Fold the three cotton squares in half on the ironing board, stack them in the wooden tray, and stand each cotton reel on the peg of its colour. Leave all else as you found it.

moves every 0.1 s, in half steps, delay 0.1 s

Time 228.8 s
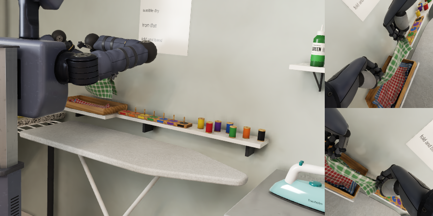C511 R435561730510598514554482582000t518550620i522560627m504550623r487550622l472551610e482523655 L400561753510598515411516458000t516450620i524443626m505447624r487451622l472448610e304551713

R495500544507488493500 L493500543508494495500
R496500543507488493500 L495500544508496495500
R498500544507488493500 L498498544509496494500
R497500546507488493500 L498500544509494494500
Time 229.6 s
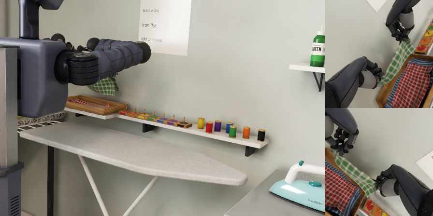C511 R433561750517595527536469588000t518550620i522560627m504550623r487550622l472551610e476525659 L398561773517595526416528454000t516450620i524443626m505447624r487451622l472448610e306553713

R500512540508490491500 L499512542509496494500
R499514538505490492500 L500512540509496494500
R499514538505492492500 L500514536509496494500
R500514536507492493500 L500514533507496493500
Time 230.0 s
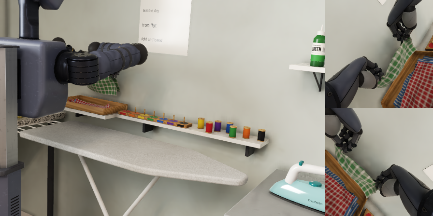C511 R434564761522592533527462589000t518550620i521560627m504550623r487550622l472551610e471527663 L398564783521592533419535454000t516450620i524443626m505447624r487451622l472448610e308556713

R501514532507492493500 L501514532507498493500
R501514527506494494500 L502514530506498494500
R502512523503496495500 L501512524505498496500
R501508520503496495500 L502508518505498496500
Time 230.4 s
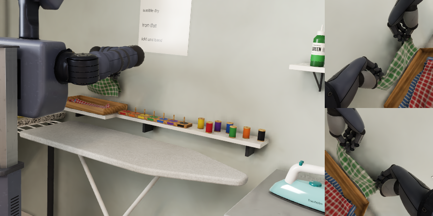C511 R434567767524590537521458588000t518550620i521560627m504550623r487550622l472551610e469529664 L399567790524590537421541454000t516450620i524443626m505447624r487451622l472448610e310558713

R501504510 L501504510
hold
hold
hold
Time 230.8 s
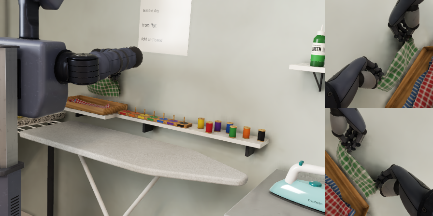C511 R434568770526589539518456588000t518550620i521560627m504550623r487550622l472551610e467531665 L399568793526588539422543454000t516450620i524443626m505447624r487451622l472448610e311559713

hold
hold
hold
R494502494 L495502492e487494498
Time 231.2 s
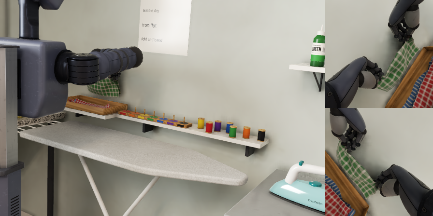C511 R434568770526588539518456588000t518550620i521560627m504550623r487550622l472551610e468531665 L399568793526588539422543454000t516450620i524443626m505447624r487451622l472448610e311559713

R488504485 L491506485e479500496
R485508479 L484508480
R485512479 L484512477
R485516479 L484516480
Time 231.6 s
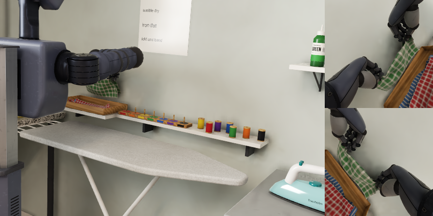C511 R432569767526588539518456588000t518550620i521560627m504550623r487550622l472551610e468531665 L397569790526588539422543454000t516450620i524443626m505447624r487451622l472448610e307559712

R484520480 L486518481
R487522484 L488522482
R490522486 L490522486
R492522490 L492520490
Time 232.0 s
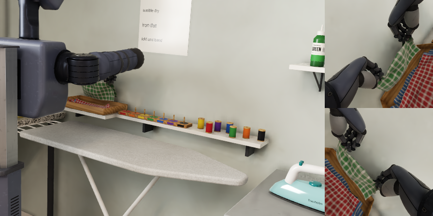C511 R429574763526588539518456588000t518550620i521560627m504550623r487550622l472551610e469533665 L393574785526588539422543454000t516450620i524443626m505447624r487451622l472448610e300563709

R495518492 L495516492
R498510496 L498510496
hold
L500500500
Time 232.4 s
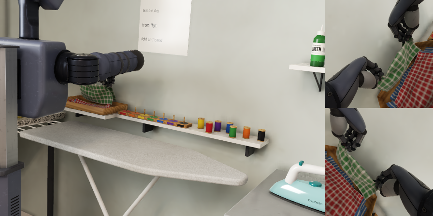C511 R428577761526588539518456588000t518550620i521560627m504550623r487550622l472551610e469534665 L392577784526588539422543454000t516450620i524443626m505447624r487451622l472448610e299564708

hold
hold
hold
hold
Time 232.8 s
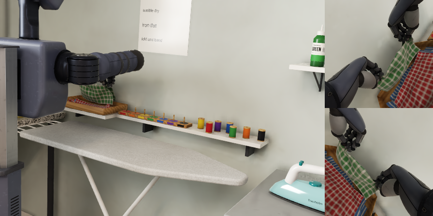C511 R428577761526588539518456588000t518550620i521560627m504550623r487550622l472551610e469534665 L392577784526588539422543454000t516450620i524443626m505447624r487451622l472448610e299564708

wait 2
R498508499 L500508500
R499516497 L499516497
R499522497 L498522496499500502500
R498522496499498502500 L498522496
R496522495496498502500 L498522496496500502500
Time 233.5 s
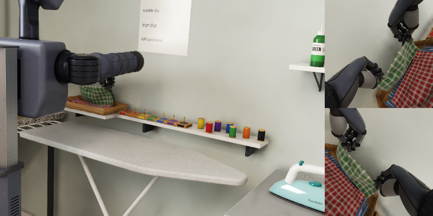C511 R428580761526588539518456588000t518550620i521560627m504550623r487550622l472551610e469536665 L392580784525589539422542454000t516450620i524443626m505447624r487451622l472448610e299565708

R497522493493500503500 L496522495493500503500
R494522491492500505500 L494522491492500505500
R493522488490500508500 L493522488490500508500
R492520487487500508500 L492520487487500508500
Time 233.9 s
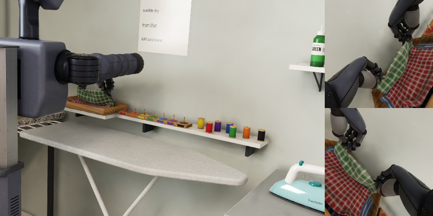C511 R426586759522591534519461590000t518550620i521560627m504550623r487550622l472551610e469538665 L391586782522591534421538452000t516450620i524443626m505447624r487451622l472448610e299566707

R492518487487500508500 L494518487487500508500
R492518487487500508500 L493518488487500508500
R493518488488500507500 L493518488488500507500
R495518490488500507500 L493518488488500507500
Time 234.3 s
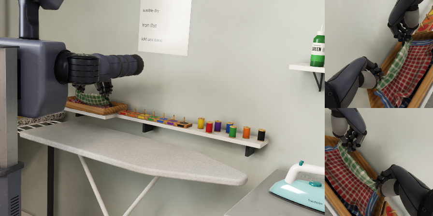C511 R424590757517595526522470593000t518550620i521560627m504550623r487550622l472551610e469539665 L389590779517595526419529449000t516449620i524443626m505447624r487451622l472448610e299565708

R495518490488500507500 L492518490487500508500
R495516490488500507500 L494516491487500508500
R494516491488500507500 L495516490490500508500
R494514491490500508500 L495514490490500508500
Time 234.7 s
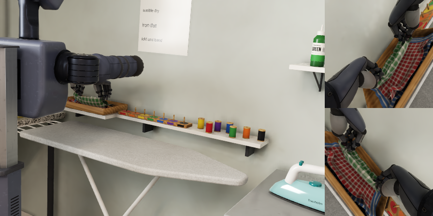C511 R423594754512598518523480595000t518550620i521560627m504550623r487550622l472551610e469540665 L388594777512598517417519447000t516449620i524443626m505446624r487451622l472448610e300565708

R494512491490500508500 L495512492488500507500
R495510492488500507500 L495510492490500505500
R497510493490498505500 L497510493491500506500
R497510493492498505500 L496508495491500506500
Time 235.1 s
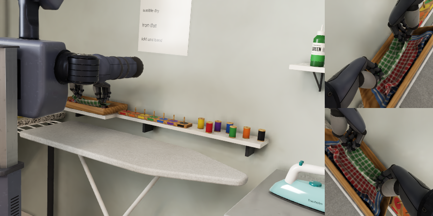C511 R422597752506599510524489596000t518551620i521560627m504550623r487550622l472551610e469541665 L386597775507599510416511446000t516449620i524443626m505446624r487451622l472448610e301564709

R497508493494500506500 L496508495492500505500
R499506494494500506500 L497506493495500504500
R498504496493500503500 L499504494495500504500
L499502497
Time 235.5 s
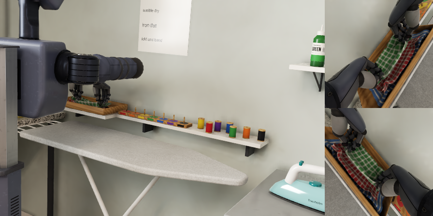C511 R421599750502600504524496597000t518551620i521560627m504550623r487550622l472551610e469542665 L385599773503600504416504446000t516449620i524443626m505446625r487451622l472448610e303564709

hold
hold
hold
R499502497495500504500 L498502499495500504500
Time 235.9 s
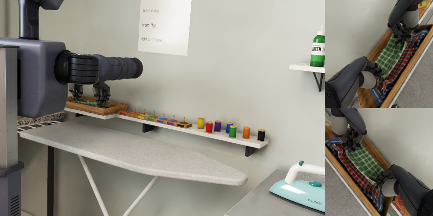C511 R420599750502600503524497597000t518551620i521560627m504550623r487550622l472551610e468542665 L385599773502600503416503446000t516449620i524443626m505446625r487451622l472448610e303564709

R498504496491500506500 L498504496491500506500i496524489
R498508496490500508500t501519489i498477490m501496498r500501500l500501500 L499504494491500506500t503481490i496519492m500508497r500498500l500499500
R498506496490500508500t499501500i499489496m501503501r500506500l500505500 L498506496488500507500t501500500i498508497m500501499r500494500l500495500
R498502496492500505500t498487504i501496498m500507502r500508500l500506500 L498504496t500513504i499501499m500496500r500492500l500493500
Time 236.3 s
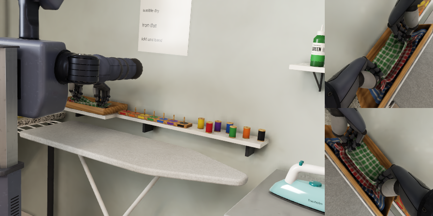C511 R420600749497600496524505597000t518550620i519561627m504550623r487551622l472553610e468543665 L385600772497600495416495446000t515449620i521442626m504446625r487448622l472446609e306563711

R499500497496500502500t497483504i502497498m500509502r500508500l500506500 L499502497496500502500t500517504i500499499m500495500r500492500
R499500497497500501500t496479504i500498498m500511502r500506500l501506500 L498500499498500503500t501520504i499497499m500495500r500493500l500494500
R501500498497500501500t498489502i500502500m500506501l500506500 Lt500511502l500495500
Rt499494500i500505500m500505500r500505500l500507500 L501498498499500502500t500506500i500495500m500495500r500495500l500494500
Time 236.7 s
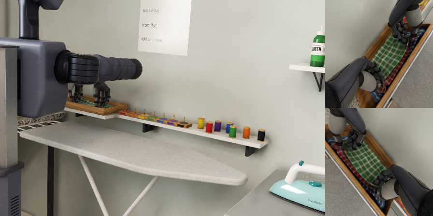C511 R419600749496600493524508597012t515532625i521559625m504561625r487560622l473560610e468543666 L384600772496600493416493446012t515467624i521440625m504440625r487440622l472439609e307562711

R499498497t500498500i500505501r500505500l500506500 L499498497i500496500m500496500r500496500l500495500
R495488492t500497500i500506501m500504500r500505500l500505500 L497488493t500503500i500495500m500496500r500495500l500495500
R492474490i500504500r500504500l500504500 L492474490t500503500m500496500r500496500l500496500
R492462487t500497500i500504500m500504500r500504500l500504500 L490462486t500503500i500496500m500496500r500496500l500496500e483480501
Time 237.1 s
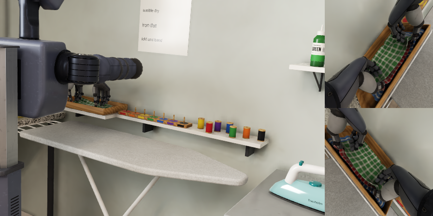C511 R419599748496600493524508597022t515528625i521565626m504565625r487566622l472568610e468543665 L384599771495600493416492446022t515472624i521435625m504435625r487434622l472433610e306562711

R491456485m500502500 L491456485t500504500i500497500m500496500r500497500l500496500
R493458488503500499500t500497500i500503500m500503500r500503500l500503500e507486497 L492458487501500498500
R494464491t500497500 L495462490502500497500t500503500i500498500m500498500r500498500l500498500
R495470492502500497500i500502500m500502500r500502500 L495470492504500498500
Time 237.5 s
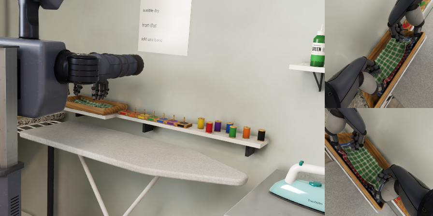C511 R417590745496600494524507597028t514525625i521569626m504569625r487570622l472572610e469539665 L382590768496600494416493446030t515476624i521431625m504430625r487431622l472428610e303558711

R496474495504500498500 L496476495t500501500
R498486496 L498484496501500498500
hold
hold
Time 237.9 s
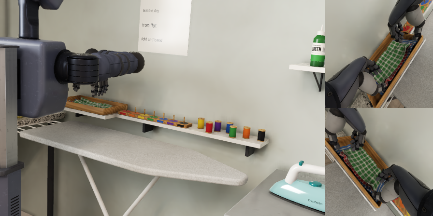C511 R417585744497600496524505597031t514524625i521570626m504570625r487571622l472572610e470536665 L381585767497600496416495446032t515477624i521430625m504430625r487429622l472428610e301556711

hold
R500500500
hold
R503500502t501501500i500499500m500499500r500498500l500499500 L502500504500498500500t500497500m500501500r500501500l500501500
R508502510500502500500 L504502512500496500500t501492499i500503500m500502500
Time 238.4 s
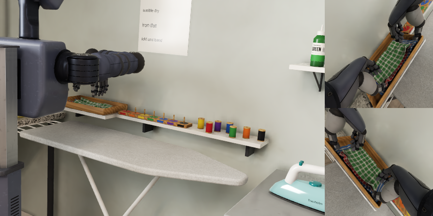C511 R417585744497600496524505597031t514524625i521570626m504570625r487571622l472572610e470536664 L381585767497600495416495446032t515477624i521430625m504430625r487429622l472428610e301556711

R512504515t501504500i500498500r500497500l500497500 L504504519500494500500t500498500i500501500m500501500r500503500l500503500
R513506516500504500500t501511498i499495499m500498499 L506508523502494501500t501489497i500506499m500504499
R515510517t500503500i500498500m500499500r500496500l500496500 L506510523502494501500t500499500i500502500m500503500r500504500l500503500
R515512517500504500500t501512497i500493498m500496499 L505512522500494500500t500494499i500503500m500502500l500503500
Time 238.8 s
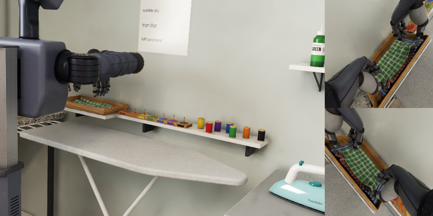C511 R419587747497600496526505596022t516531624i521566625m504568625r487568622l472569610e469537665 L383587771497600496419495442020t516468623i521434625m504433625r487432622l472430610e304557712

R512516515t499500500i500498500m500498500r500497500l500496500 L503516521500494500500t501486496i500508498m500504499r500504500l500504500
R510518514501504498500t499500501i500497501m500496501r500496500l500497500 L504520519500494500500t499500501i500503500m500505500r500504500l500504500
R510522511t499499502i500498501m500496501r500495500l500495500 L503522514500494500500t499503502i500502501r500506500l500506500
R505524508500502500500t500502501i500495500m500495500r500495500 L502522508t499505503m500503501
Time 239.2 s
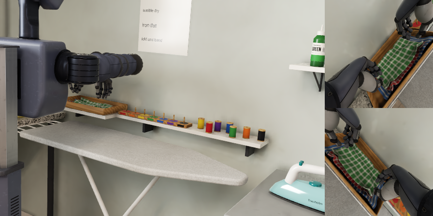C511 R422590751497600496528505596016t515533624i521564625m504566625r487564622l472565610e468538666 L383590776497600495421495439007t516460621i521440624m504437624r487437622l472435610e307557712

R502526504t500504500i500495500m500494500r500496500l501496500 L499526504502498501500t500499501i500503500m500504500r500504500l500504500
R501530498t500505498i500497499m500498499 L500530500t500498500i500502500m500501500
R499532494t501513496i500494498m500497499r500498500l500498500 L499532494t501487496i500507498m500504499
R494530491t500502500i500498500m500499500 L495530492t500497499i500501500m500501500
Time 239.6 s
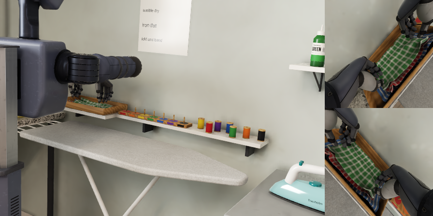C511 R423597751497600496529505596005t515538624i521557625m504559625r487558622l473560610e467542666 L383597777497600496422495437008t515464624i521441625m504441625r487442622l472440610e307561712

R492526487t501507498i500495499m500497499 L492526487t501489496i500505498m500503498
R491522485t501513494i499492497m500495498r500498500l500498500 L489522483t500506502i500499501m500501500
R489516483t499495502i500502501m500499501r501500500l500500499 L489516483t500499500i500501500
R491512485r500501500 L491512485t501491496i499505498m500503499r500504500l501504500
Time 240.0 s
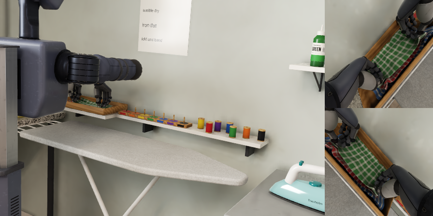C511 R421602749497600496529505596000t515545621i521554624m504555624r487556622l472559610e468545665 L382602774497600496422495437000t515459623i521444625m504443624r487442622l472440610e304563710

R495508490r500501500l500501500 L495508490t500504502i500498501m500499501r500501500l501501500
Lt500500501i500501500m501500500r500504500l500504500
L498500499t501494498i500505499m500501500
Lt500505501i500500501m500499500r500498500l500498500
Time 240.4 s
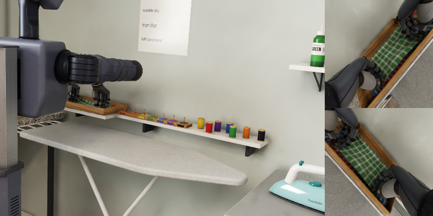C511 R420604747497600496529505596004t514538625i521557626m504557626r487557622l472560609e468545665 L381604772497600496422495437000t515459623i521444625m504444625r487445622l473443610e302564709

Li500498501m500499501
Lt500506502
hold
hold
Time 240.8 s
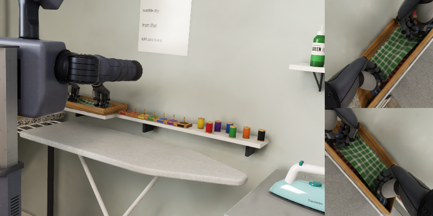C511 R420604747497600496529505596004t514537625i521557626m504557626r487557622l472559609e468545665 L380604772497600496422495437005t515463624i521443625m504443625r487443622l473441610e302564709

hold
R498486499 L500486500
R498472499 L500472500
R501460498 L500460500e498478506
R501456498t501498500i500502500m500502500r500502500l500502500 L499454497t500502500i500498500m500498500r500498500l500498500
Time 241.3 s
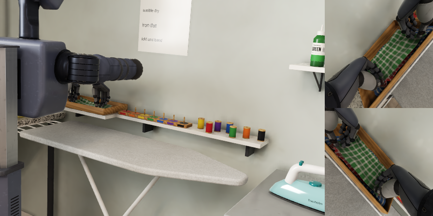C511 R420598747497600496529505596004t514537625i521557626m504557626r487557622l472559609e469542665 L380599772497600496422495437005t515463625i521443625m504443625r487443622l473441610e302561710

R498452496 L499452494
R495452492t500497500i500502500m500502500r500502500l500502500 L495452492t500504500i500497500m500497500r500497500l500497500
R491450485501500498500t500497500i500503500m500503500r500503500l500503500 L490450486501500498500i500497500m500497500r500497500l500497500
R486452477504500498500 L485452479504500498500t500503500i500497500m500497500r500497500l500497500
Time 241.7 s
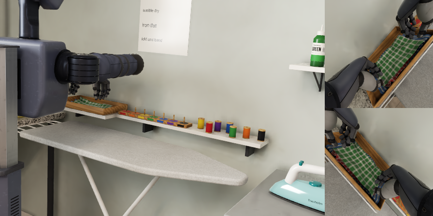C511 R419588745498600496529504596010t515534625i521559626m504560626r487560622l472562609e469537665 L379588770498600496422496437011t515466625i521440625m504440625r487440622l472437610e300557710

R482456472504500498500t500496500i500504500m500503500r500504500l500503500 L482458472504500498500t500503500i500497500m500497500r500497500l500497500
R482462469504500498500r500502500 L482462469504500498500t500503500i500497500m500497500r500497500l500497499
R482470472504500498500t500497500i500503500m500503500r500503500l501503500 L482468472502500497500t500503500
R484478477 L485476476501500498500
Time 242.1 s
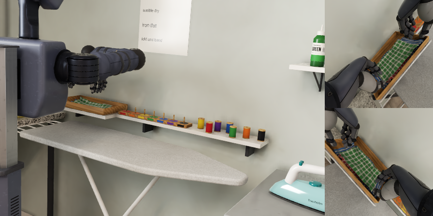C511 R415580739499600500529500596017t515530625i521563626m504563626r487564622l472565609e471532664 L375579764500600500422499437019t515470625i521437625m504436625r487436622l473434609e293555708

R490488486501500498500 L491488485i500499500l500499500
R496496495 L498496496500500500500
hold
hold
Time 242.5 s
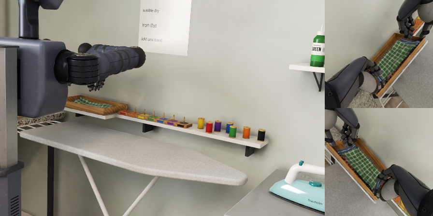C511 R413578737500600500529500596019t515530625i521564626m504564626r487565622l473567609e471530664 L374578763500600500423500437020t515471625i521436625m504436625r487436622l472433609e291555707

L501500498
hold
Rt500498500i500502501
Rt500490501i501512502m500507501r500495497l500499500
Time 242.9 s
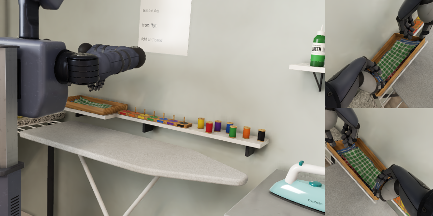C511 R413578737500600500529500596020t515530625i521564626m504564626r487565622l473567609e471530664 L374578762500600500423500437020t515471625i521436625m504436625r487436622l472433609e291555707

Rt500476502i501525502m501520502r501482484l503487494
Rt500466499i502534498m502533500r502475465l506476479
Rt500469497i502525497m502531499r503481456l506475462 L500500500
Ri501516496m501521497r501495468l504489462
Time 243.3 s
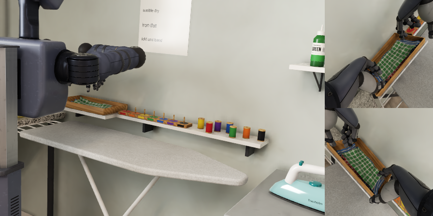C511 R413578737500600500529500596078t515501626i523595627m505591627r489541594l477545594e471530664 L374578763500600500423500437020t515471625i521436625m504436625r487436622l472433609e291555707

Ri501507498m501510498r500503485l501498475
Rr500500495l500500488
Ri500501500r500500498l500500496
Rr500500498
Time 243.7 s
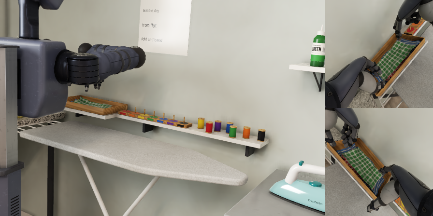C511 R413578737500600500529500596096t515488623i524606624m507606625r490540569l479539560e471530664 L374578763500600500423500437020t515471625i521436625m504436625r487436622l472433609e291555707

Rr500500498l500500499
Rr500500498
Rr500500498
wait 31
R515498495500502500500t500501500i500499500m500499500 L497500493501502498500m500499500r500499500
R529496492503506499500t500502501i500498501m500498500 L495502485501504498500t500501500i500499500m500498500r500498500l500499500
